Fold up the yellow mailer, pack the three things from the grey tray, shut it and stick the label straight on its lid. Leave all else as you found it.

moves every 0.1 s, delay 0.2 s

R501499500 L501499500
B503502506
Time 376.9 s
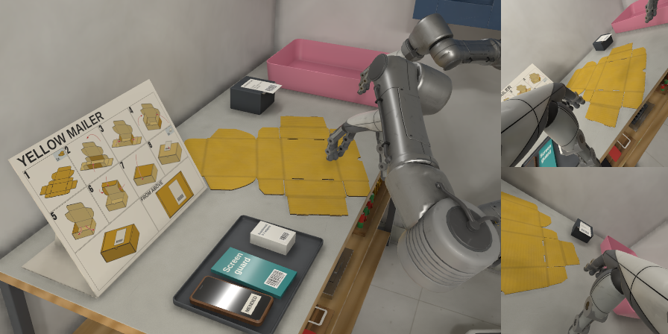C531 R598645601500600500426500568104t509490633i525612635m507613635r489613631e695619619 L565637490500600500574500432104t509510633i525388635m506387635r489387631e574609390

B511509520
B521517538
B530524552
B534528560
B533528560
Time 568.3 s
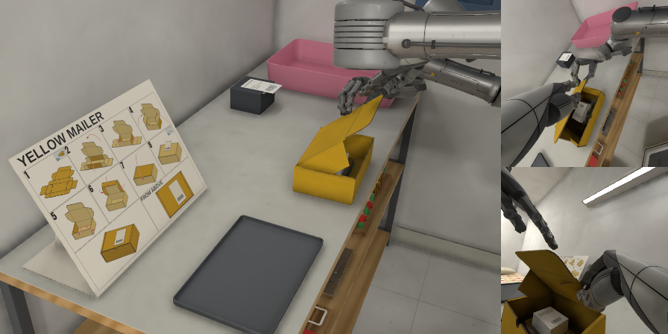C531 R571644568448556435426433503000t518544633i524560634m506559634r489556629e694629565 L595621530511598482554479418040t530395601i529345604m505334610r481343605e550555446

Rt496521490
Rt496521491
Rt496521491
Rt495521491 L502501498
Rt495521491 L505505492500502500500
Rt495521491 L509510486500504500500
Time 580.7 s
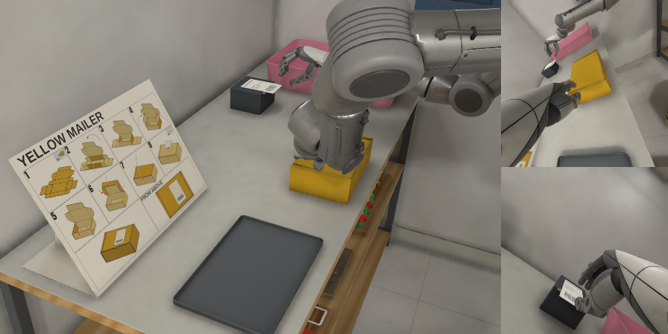C531 R530652640441577526430436532023t515531634i525571636m506571635r489571631e644621563 L540653488500600497494497400039t530395601i529345604m505335610r481343605e542544399

R500503500
hold
hold
hold
R501498499
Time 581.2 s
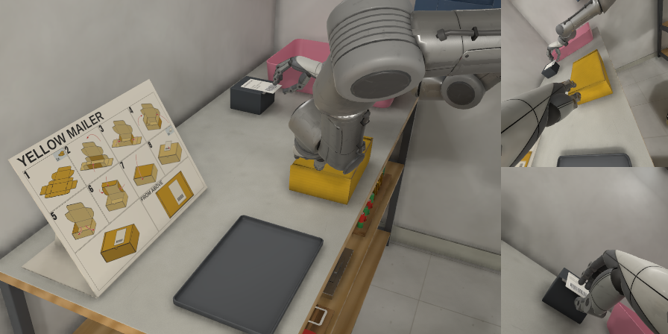C531 R529656641442577527431436533023t515531634i525571636m506571635r489571631e642620563 L540653489500600497494497400039t530395601i529345604m505335610r481343605e542544399

R501497498e494504497 Le500499504
Re494510496 L501498499e500498504
Re494514496 Le500499504
Re495516498 Le500499504
Re495517498 Le500499504
R501499500e495515499 L501500499e501499504
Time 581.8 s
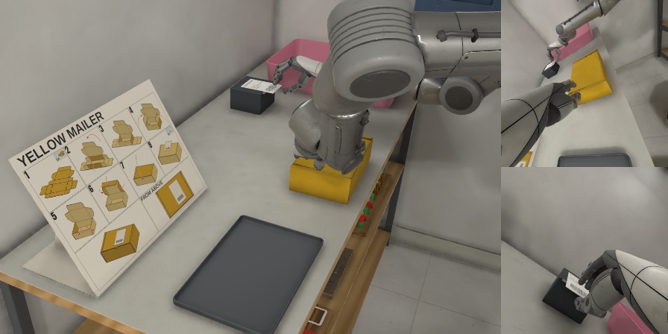C531 R529656640442577527431436533023t515531634i525571636m506571635r489571631e641626561 L540653489500600497494497400039t530395601i529345604m505335610r481343605e542544399

Re495511500 Le501499505
hold
Re497502501 Le500500504
hold
hold
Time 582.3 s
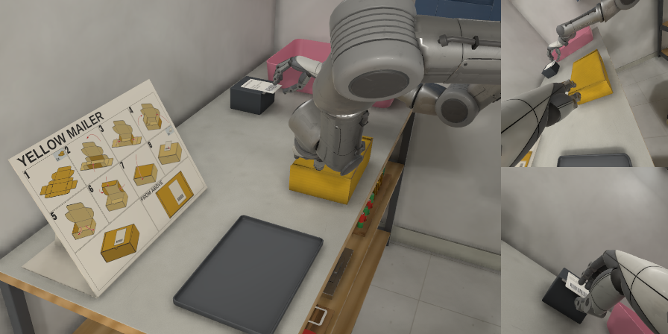C531 R529655641442577527431436533023t515531634i525571636m506571635r489571631e640632560 L540653489500600497494497400039t530395601i529345604m505335610r481343605e543544399

hold
hold
R494507503500498500500
R488513508500497500500
R485510511
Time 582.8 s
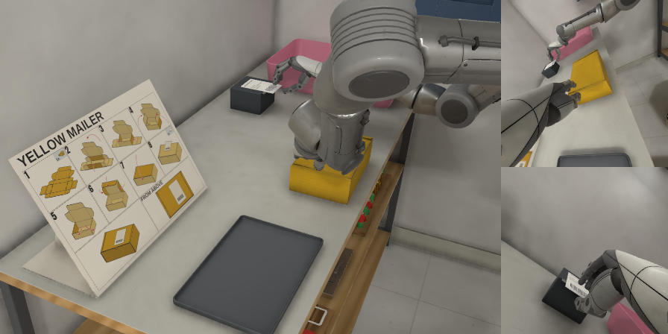C531 R527658641441577526430436531023t515531634i525571636m506571635r489571631e640631562 L540653488500600497494497400039t530395601i529345604m505335610r481343605e543544399

R484503509
R486498506
R491495504
R495491501
R498487500
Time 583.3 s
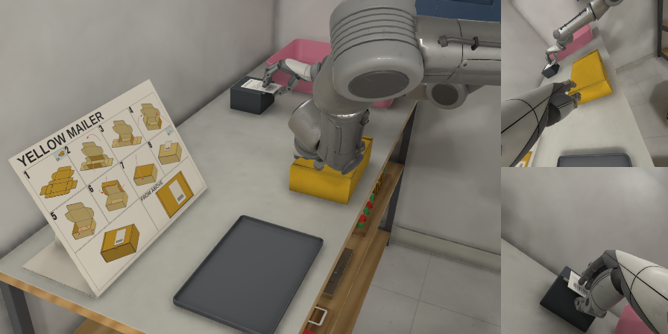C531 R520660646441577526430436531024t515531634i525571636m506571635r489571631e634621570 L540653489500600497494497400039t530395601i529345604m505335610r481343605e543544399

R500488499
R501492499
hold
hold
Rt500500501
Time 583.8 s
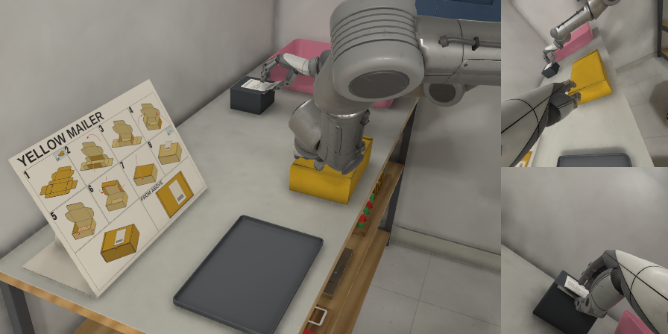C531 R519656646441577526430436531024t515531634i525571636m506571635r489571631e633621570 L540653489500600497494497400039t530395601i529345604m505335610r481343605e543544399

hold
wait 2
R501498498
Rt500501499
hold
R501498498
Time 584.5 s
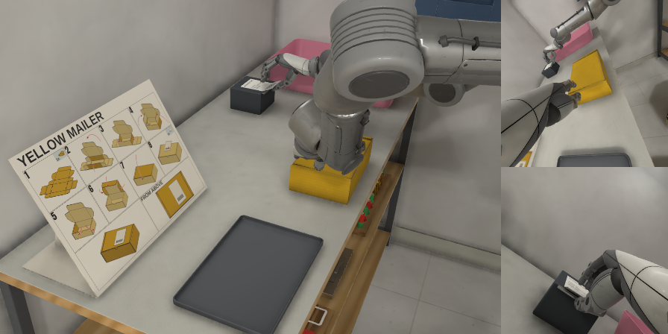C531 R519656646441577526430436531024t515530635i525571636m506571635r489571631e633621570 L540653489500600497494497400039t530395601i529345604m505335610r481343605e543544399

hold
hold
R502492498t500503500i500496500m500497500r500497500
R502486498t501504500i500495500m500495500r500495500
R502488498t501504500i500494500m500495500r500495500
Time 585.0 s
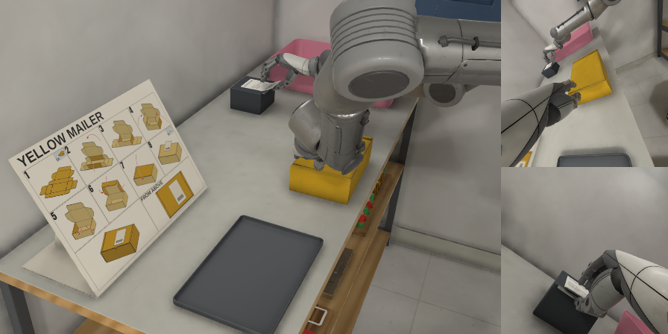C531 R519655646441577526430436531024t515531634i525571636m506571635r489571631e633621569 L540653489500600497494497400039t530395601i529345604m505335610r481343605e543544399

Rt501504500i500494500m500495500r500495500
R501498499i500494500m500495500r500495500
Rt500503500i500494500m500495500r500495500
Rt501503501i500494500m500495500r500495500
Rt501504501i500494500m500495500r500495500
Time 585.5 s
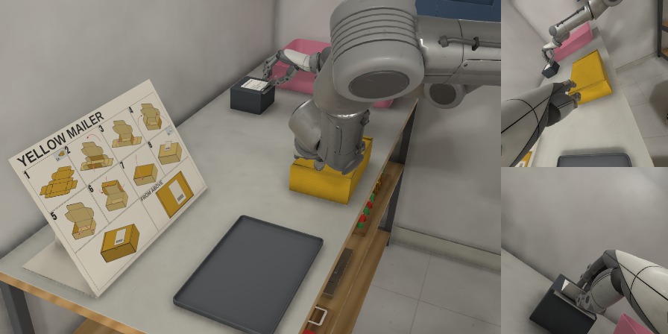C531 R520652646441577526430436531008t516537634i525560636m506562635r489562631e633622569 L540653489500600497494497400039t530395601i529345604m505335610r481343605e543544399

Rt501505500m500495500r500495500
Rt501506500m500496500
Rt501504499i499496499m500500499r500496500
Rt501509497i498493498m500499499r500495500
Rt501514494i498490496m500498498
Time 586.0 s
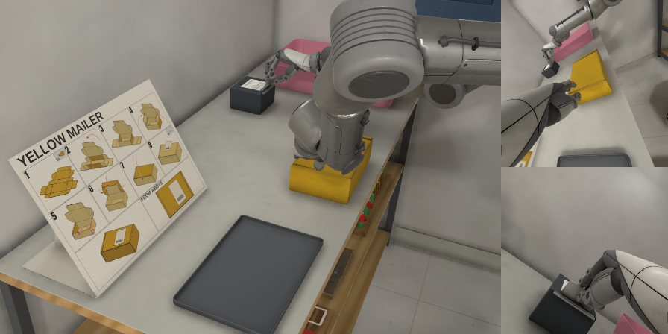C531 R520652646441577526430436531000t517541635i525556636m506556636r489556632e633622569 L540653489500600497494497400039t530395601i529345604m505335610r481343605e543544399

Rt502516494r500497499
R500498499t502517494i498493497m500498499r500497499
R498494500t502517494i498495498r500498499
R497489500t502516494
R496485501t502517494r500498499
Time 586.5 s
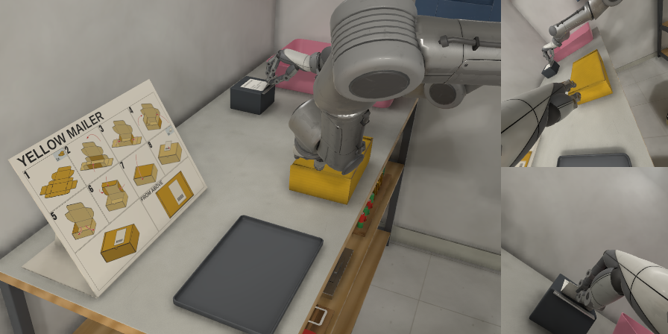C531 R520652646441577525430436531000t517540635i524552635m506554634r489551631e633622569 L540653489500600497494497400039t530395601i529345604m505335610r481343605e543544399

R495485501t501515495
R496484501t501515495i499496498m500497498
R495483501t501515495 L502499499
R495482502t501515495
R495483502t501515495
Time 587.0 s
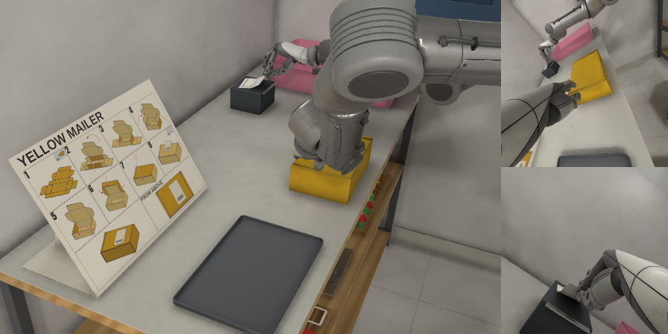C531 R517645647441577525430436531000t517541634i524552635m506556634r489549630e630619569 L540653489500600497494497400039t530395601i529345604m505335610r481343605e543544399

R495482501t501515495
R495480501t501515495
R497478500t501515495i500497499m500496498
R499475500t500515495
R502473498t500515495
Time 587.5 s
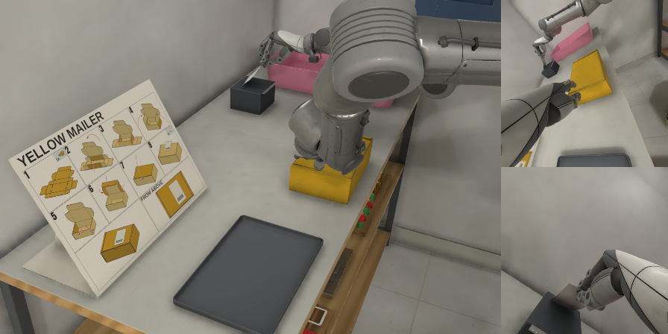C531 R514637648441577525430436531000t517541634i524552635m506556634r489549630e627615570 L540653489500600497494497400039t530395601i529345604m505335610r481343605e543544399

R506473497t500515495
R511476494t500515495
R513480493t500515495m499495498
R511487494t500514495
R506494497t500514495
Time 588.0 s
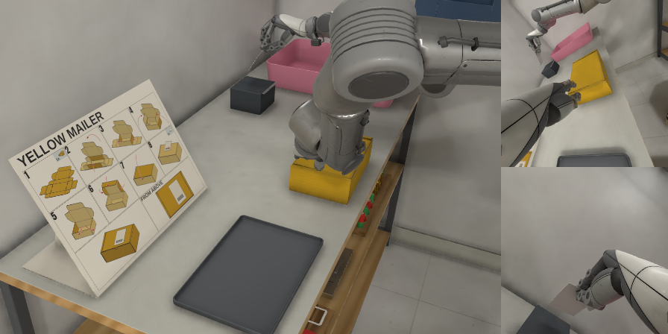C531 R516624647441577526430436531000t517542634i525553635m507556634r489549630e628617570 L540653489500600497494497400039t530395601i529345604m505335610r481343605e543544399

R502497498t500514495
Rt500515495
Rt500515495m500495497
Rt500514495
Rt500514495
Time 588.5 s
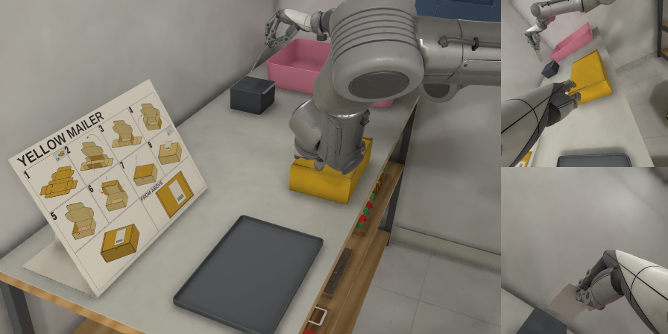C531 R518622646441577526430436531000t517542635i525553635m506555634r489549630e629618569 L540653489500600497494497400039t530395601i529345604m505335610r481343605e543544399

R501496497t500514495
R498491494500499500500t500515495i499497499
R495483488500498500500t500515495e498496503
R492475480500498500500t500514495e501496506
R490470472500497500500t499513495i499495498e503496508
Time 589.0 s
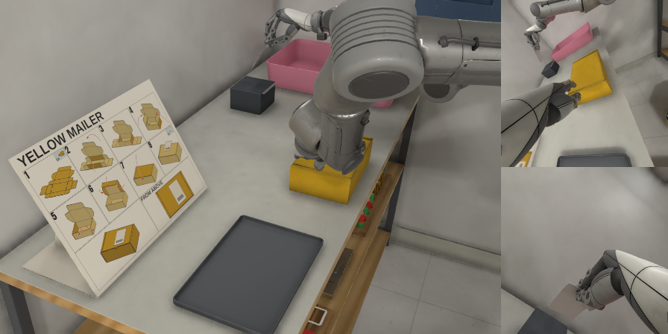C531 R517618644441577525430436530000t517542634i525554636m506555634r489549630e629618569 L540653489500600497494497400039t530395601i529345604m505335610r481343605e543544399

R488468464t499513495e504496508
R489469456500498500500t499514495e506497508
R490473448500499500500t500515495i499497499e507498508
R492479443500500500500t500515495i499498499e509499509
R495486437499502500500t500515495e511500510
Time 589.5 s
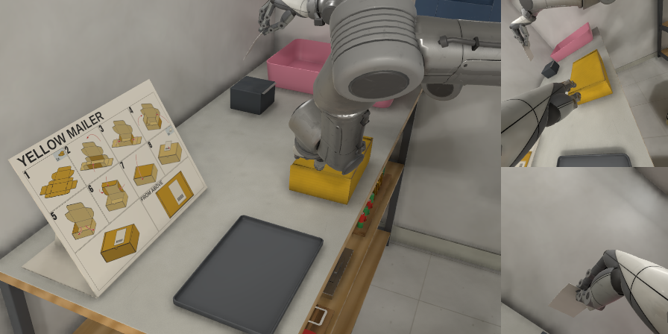C531 R512605627440577523428436528000t517542634i525552635m506555634r489549630e632618573 L540653489500600497494497400039t530395601i529345604m505335610r481343605e543544399

R501494432499503501500t499514495i499497499e514499512
R507503428499503501500t499514495m500495497e516497515
R514513428499503500500t499514495e517493519
R521520431500503500500t499514495e516489521
R527526436500502500500t499514495e516485522
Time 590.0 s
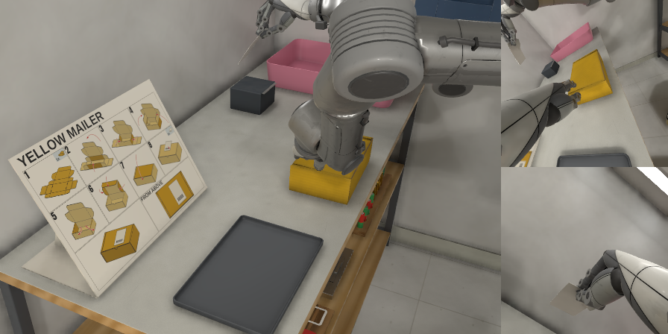C531 R513601593441577526430436532000t517542634i525553635m507555633r489549630e640617580 L540653489500600497494497400039t530395601i529345604m505335610r481343605e543544399

R533530442499501500500t499514495e514482522
R538531449t499514495e512481522
R542531456499500499500t499514495m499495497e509480520
R543529462t499514495e507481517
R543526469t499514495e505483513
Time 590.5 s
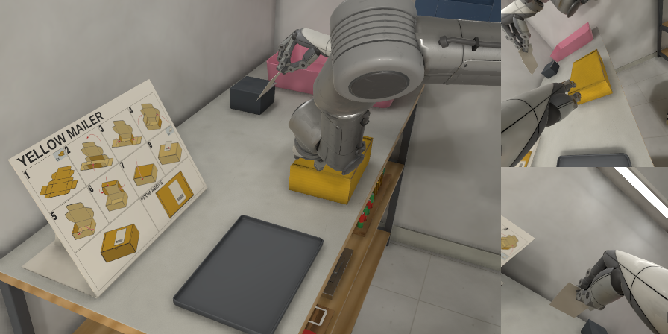C531 R529616562441576528433435535000t517542634i525554636m507555633r489549630e648609591 L540654489500600497494497400039t530395601i529345604m505335610r481343605e543544399

R541522475t499514495e504485511
R537518480t499514495e502487509
R532514484t499514495e501489507
R526510488t499514495e500492505
R520507493t499514495e500494504
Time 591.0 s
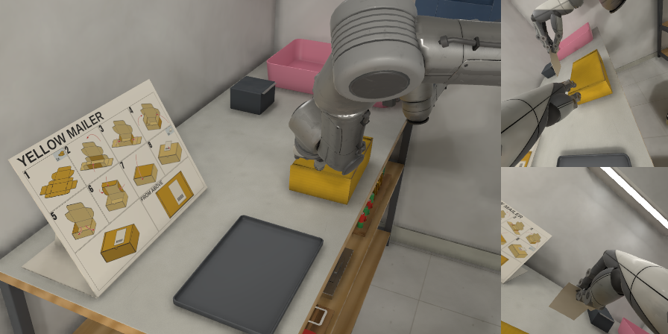C531 R550628549441576527432435535000t517542634i525554636m506555633r489549630e651603597 L540653489500600497494497400039t530395601i529345604m505335610r481343605e543544399

R512504496t499514495e500497502
R505501498t499514495e499498501
Rt499514495e498499500
Rt499514495
Rt499514495
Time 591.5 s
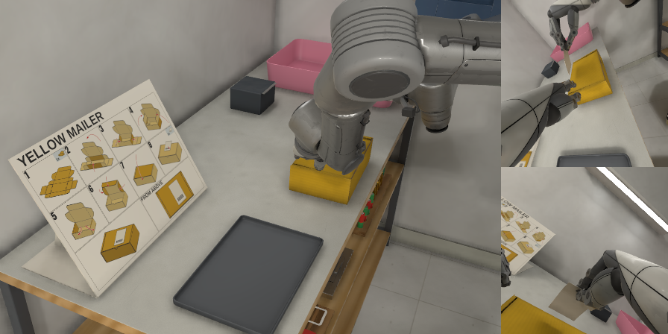C531 R557631546442577527432436535000t517542634i525554636m506555633r489549630e651601598 L540653489500600497494497400039t530395601i529345604m505335610r481343605e543544399

Rt499514495
Rt499514495
Rt498514495
R501499500t498514495
Rt498514495
Rt498514495
Rt498514495
Rt498514495
R502502499499499501500t498514495
R503508498497496501500t498514495
R504514497497494501500t498514495
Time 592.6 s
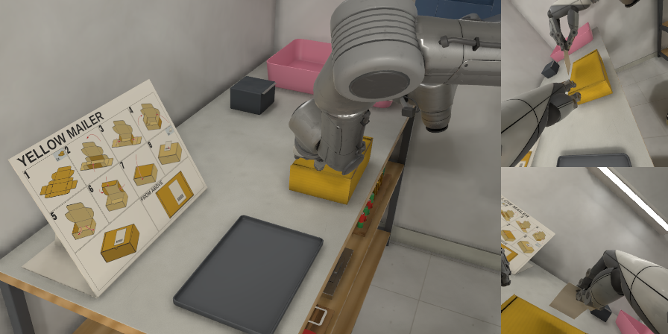C531 R557631546442577527432436535000t517542634i525554636m506555633r489549630e651601598 L540653489500600497494497400039t530395601i529345604m505335610r481343605e543544399

R504516498498496501500t498514495m500494497
R506518497t498514495e505506497 L502501507500502500500
R512521494t498514495e505510495 L504504526501506500500
R517525492t498514495e508514494 L505507544502510500500
R517528493t498515495e509516493 L508508552502511500500
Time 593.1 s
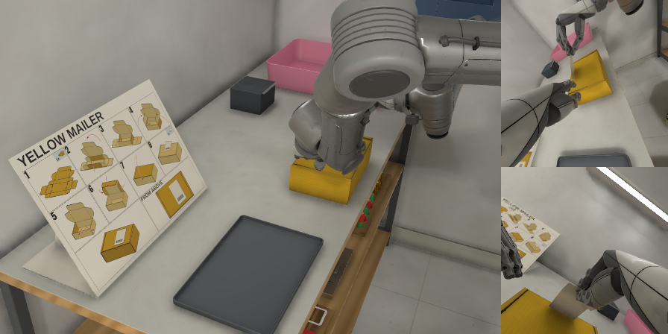C531 R559639545439577521431436533000t517541635i525554636m507555633r489549630e656604598 L540654491500600497492497400039t530395601i529345604m505335610r481343605e542544405

R515527494t498514495e508514493 L511509552502509500500
R512525494t498514495e506512493 L516511548501505500500
R508519495t498514495e504509495 L516512539501502501500
R504510497t498514495 L510513520
R502503498t498514495 L503514505
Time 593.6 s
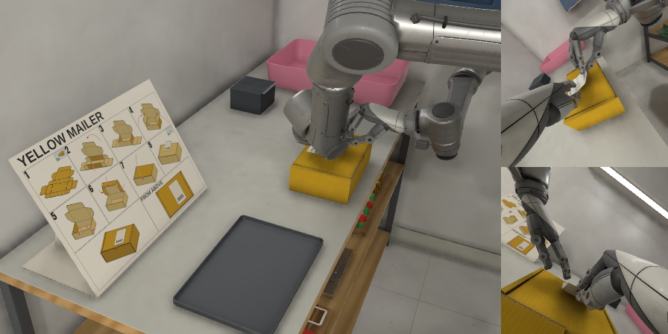C531 R567653542439577521431436533000t517542634i525554636m507554633r489549630e660611594 L545659517501600499478499403039t530395601i529345604m505335610r481343605e545548433

Rt498514495 L500512498501500500500
Rt498514495 L501506498
Rt498514495m499496498 L502496498m500501502
Rt498514495 L505490496
Rt498514495r500498499 L511490494
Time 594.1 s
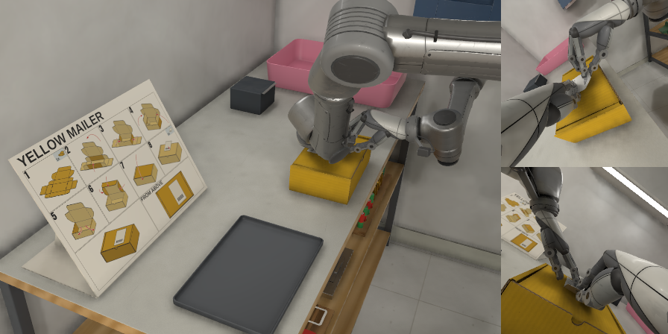C531 R567654541439577521431436533000t517542634i525554636m507554633r488550631e661611594 L547664520500600501477501403040t530395601i529345604m505333609r481343605e545553433

Rt498514495 L514496492
Rt498514495 L512503493
Rt498514495 L507507496
Rt498514495 L503508498m500500499
Rt498514495 L502507499
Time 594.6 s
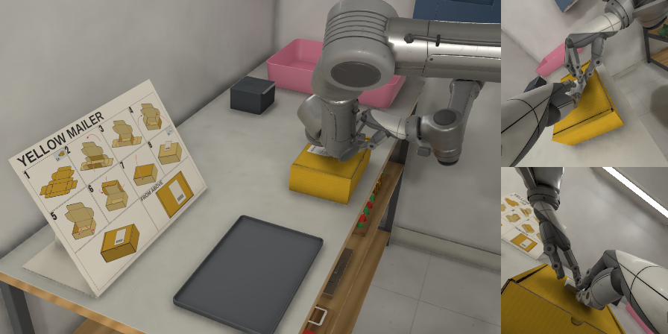C531 R567654542439577521431436533000t517542634i525554636m506554633r488550631e661611594 L551663518500600500477500403039t530395601i529345604m505335611r481343605e544555428

Rt498514495 L501505499m500501501
Rt498514495r501498499 L501504499i499501501m500501502
Rt498514495 Li499501502
Rt497514495 Lm500503504
Rt497514495r500497498 Lm500504505
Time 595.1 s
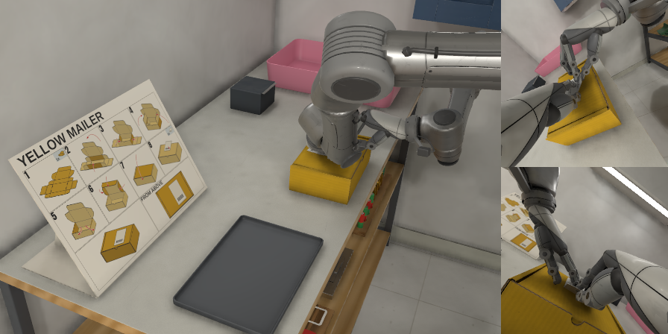C531 R567654542439577521431436533000t517542634i525554636m506554633r489551631e661611594 L552666518500600502477502403041t530395601i529345604m505331606r481343605e544558427

Rt497514495
Rt498508497i499497499m500498499r500498499 Lm500505506
Rt500501500i500499500m500499500r500499500
Rt500499500i500501500m500501500r500501500 Lm499505506
Lm499506507
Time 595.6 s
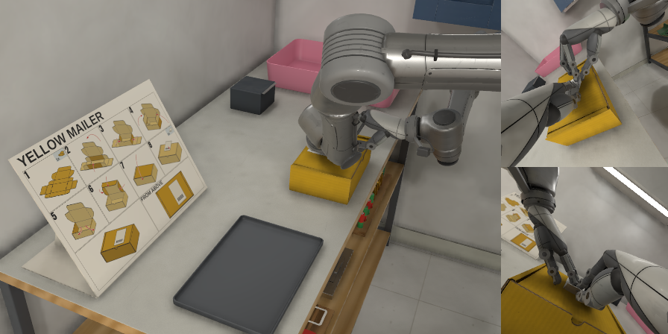C531 R567655542439577521431436533000t517541635i525554636m506554633r489551631e661611594 L552666518500600502477502403041t530395601i529345605m505332607r481343605e544558427

Ri500502501m500502500r500501500 Li500500499
Rt500499499m500502500r500502500 Lm499507507
Rt499496499i500504500m500504500r500504500 Lm499507508
Rt499493499i500509499m500508501r500510500 Lm499508508
Rt499493500i500512501m500508502r500511500 Lm499508509
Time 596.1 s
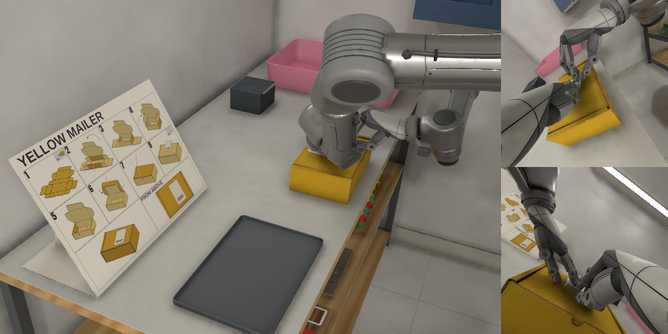C531 R567655542439577521431436533001t517539634i525556636m506556633r489554631e661611594 L552665518500600502477502403040t530395601i529346605m505333608r481343605e544558427

Ri500508500r500509500 Li500501502m498508509
Ri500506500m500503501
Ri500505500 Li502501501m497508509
Ri500505501 Li503499499
Lm496509509
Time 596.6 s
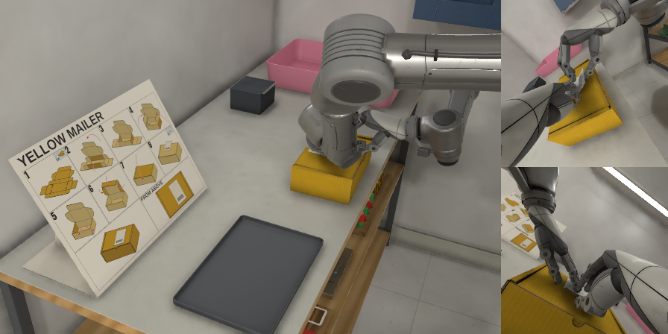C531 R567654542439577521431436533017t515532634i524565635m506565635r489566631e661612594 L552665518500600502477502403039t530395601i527347606m506333609r481343605e544558427

Rt500500499i501504501
R502498499t500501500 Li504499499m496509510
R504496498 Lm496509510
R508494496 Li504499498m495510510
R513495494i501502501
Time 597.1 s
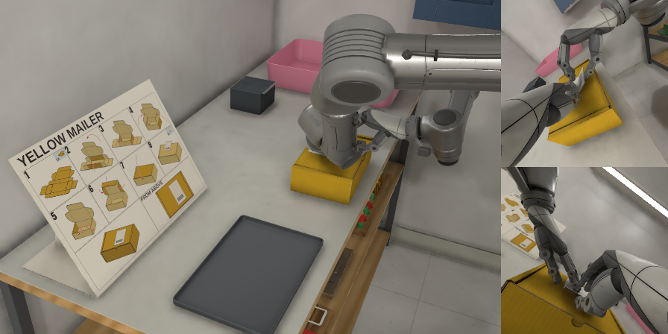C531 R568654542439577521431436533017t516533634i525567635m506566635r489566631e661611594 L552665518500600502477502403040t530395601i529345605m506333609r481343605e543559427

R516497492t500501500i500499501 Li499500499
R519498490i500497500e506504499 Li498500500
R521497489t500502499e506503499 Li498500501m494509509
R523494488e508504499
R521493490t500502499e508503499
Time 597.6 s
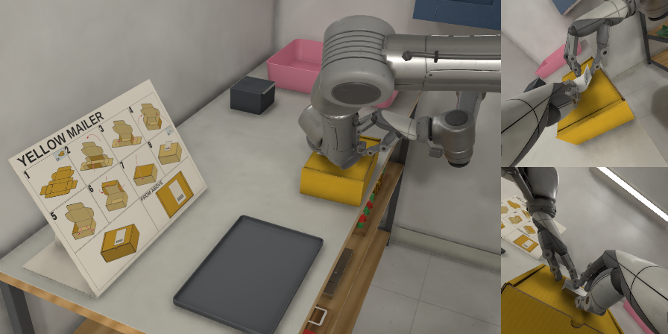C531 R575653538439577521431436533017t516533635i525566636m506566635r489566631e664613594 L552665519500600503476503403040t530395601i530345604m506335610r481343605e543559426

R513495493
Lt500499500
Rt500501501
Lt500500501
Rt500501500
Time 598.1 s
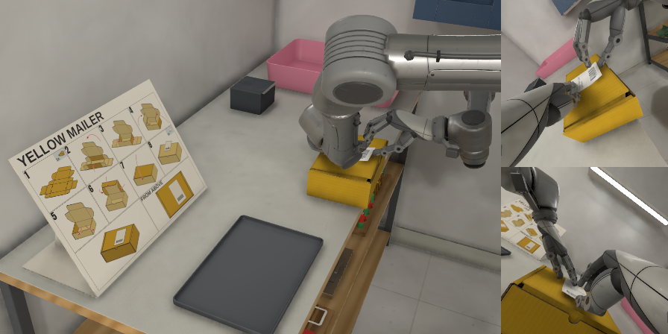C531 R581652536439577521431436533015t516535634i525566636m506566635r489566631e667614594 L552665519500600503476503403039t531395600i529345605m504334609r481343605e543559426

hold
R509496503501501500500t500498500i500502500m500503501r500503500 L501500497
R525489511502502498500t499494500i500506500m500506501r500506500 L503492495496497500500t500501501
R534483521503503497500t499491500i500509500m500509500r500509500e525482516 L513487491496496500500m497509510
R530480529502505497500t498489500i500510500m500510500r500510500e524475519 L530489485
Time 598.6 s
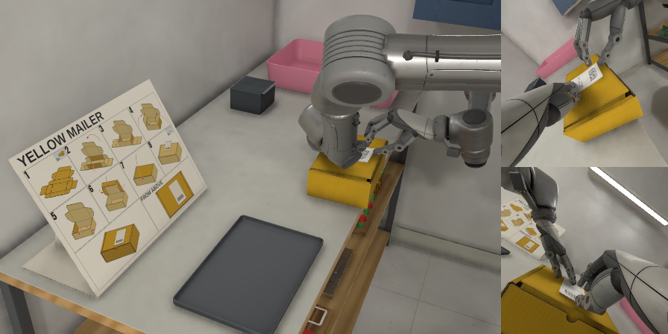C531 R587649540441577524430437533022t515532634i525570636m506570636r489571631e670613595 L552663518501600502478502402037t530395601i529345605m501339615r481343605e543557426

R517480535501507498500t498489500i500511500m500511500r500511500e519471519 L543494480m500505505
R503480542500508498500t498489500i500511500m500511500r500511500e514466519 L547496479m501503503
R491482546500508498500t498489500i500511500m500511500r500511500e508465518 L540500482m502501501
R484484546500507498500t499492500i500508500m500509500r500508500e503466515 L527508488m502499499
R480485547500507499500m500505500e501468513 L514514493m503499498
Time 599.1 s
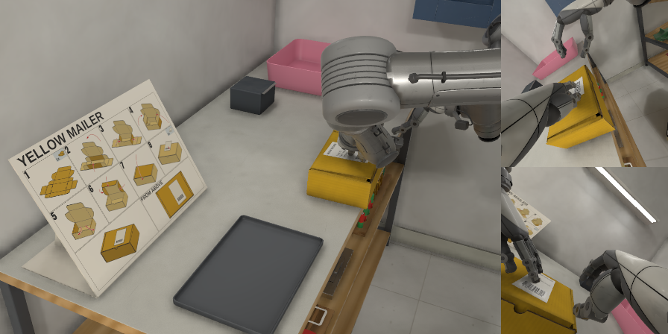C531 R591640558447579530432439540053t513516634i525586636m506586636r489587631e680597606 L571660510500600500480500402035t530396601i529345605m500343619r481343605e542564414

R478484546499507499500e499469511 L506514497m504499498
R482487537499506499500 L502511498m504499499
R490492519 Lm505498498
L499496496498499500500m505500500
L496477491498497501500m505500501
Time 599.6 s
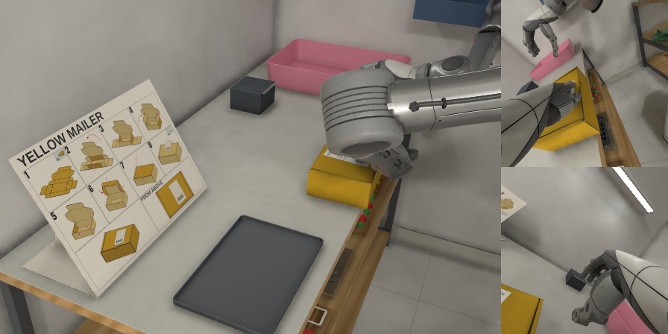C531 R582634579452581534435442548062t512512634i525590636m506591636r489591631e680583611 L575665508501600502480502402040t530396601i529345605m503334610r481343605e544572411

L491464482497494501500e495464487
R501499498 L487464469497488500500m499499499e497466473
L483469460497484500500m498499498
L480473456497483500500m498499499
L477476457497483500500m499500500
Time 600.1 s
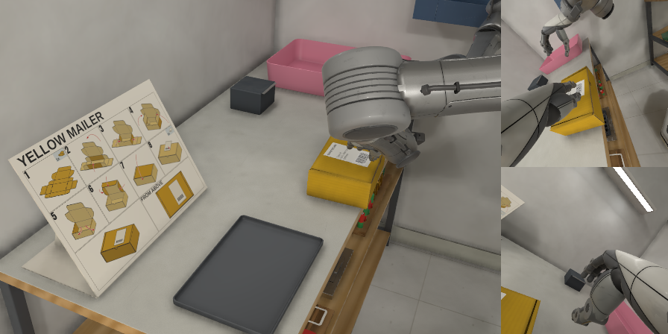C531 R582634579452581534435441548062t512512634i525590636m506591636r489591631e680583611 L569649494500600498499498400040t530396601i529345605m505334610r481343605e543559398

L476479460496483500500
L479484468497486500500m500501500
L488491482498491500500
L496497493
L499499498
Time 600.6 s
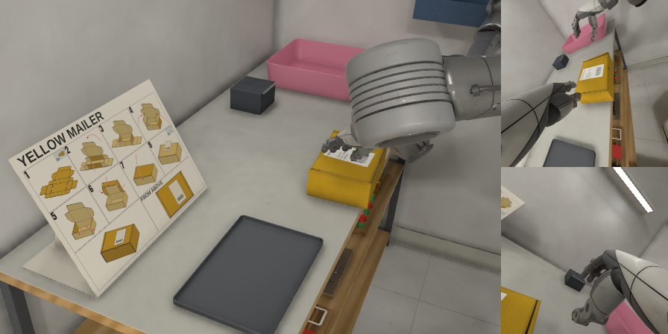C531 R582634578452581534435441548062t512512634i525590636m506591636r489591631e680583610 L560641479501600494522494403040t530396601i529345605m505335610r481343605e546551380

hold
hold
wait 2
L518504510500498500500e495509516
L535509522499496499500e492525532
L543512527499495500500e492533540
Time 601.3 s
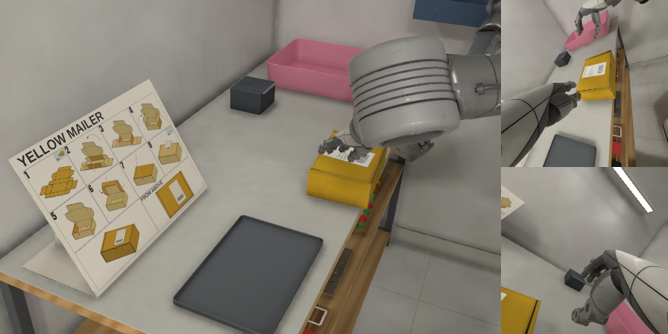C531 R582634578452581534435441548062t512512634i525590636m506591636r489591631e680583610 L561642480501600493524493403040t530396601i529345605m505335610r481343605e546552381

L543512527499495500500
L543512526500496500500
L544512525500496500500
L545511521500495500500e504533545
L546511517500494500500e508532546
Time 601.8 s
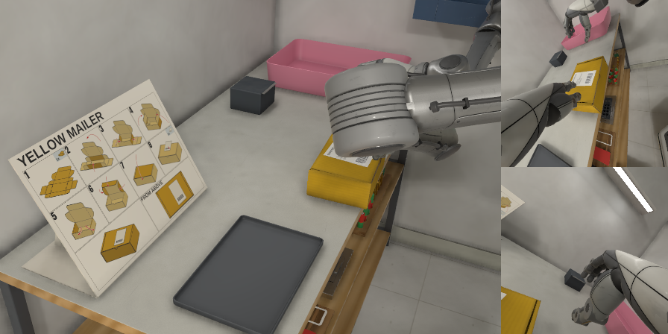C531 R582634579452581534435441548062t512512634i525590636m506591636r489591631e680584611 L581648493503600492531491405040t530396601i529345605m505335610r481343605e543570404

L547511515499494500500
L547512514499494499500
L542516513500495500500
L534522513500496500500e519532531
L520533514e518528521
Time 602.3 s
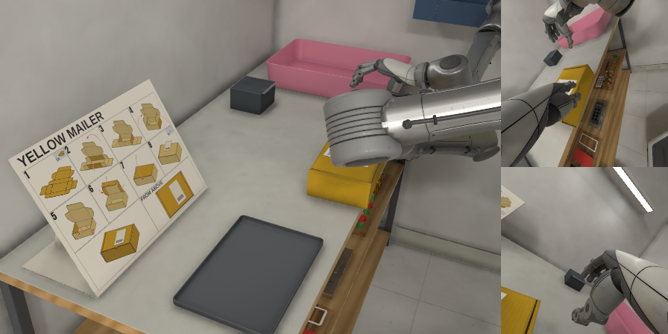C531 R582634579452581534435441548062t512512634i525590636m506591636r489591631e680584611 L605654503504599491542490410040t530396601i529345605m505335610r481343605e550588427

L506539514500499500500e514523510
L492527512
L481510509
L477500508
L477499508
